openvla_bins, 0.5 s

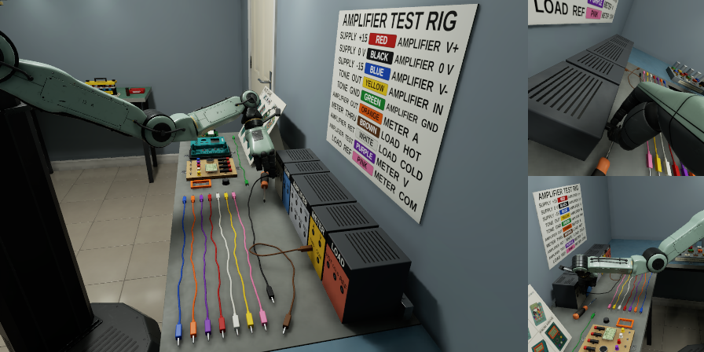R 26 -12 1133, 21 87 45, 13 43 -89, 0, tips 19 42 148, 22 67 150, 8 54 76, -13 51 67. Base. Camera 576, 1 -90 -44

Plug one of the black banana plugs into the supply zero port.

132 127 130 128 126 129 0 128 128 128 128 128 128 128 128 128 128 128 128 128 128 128
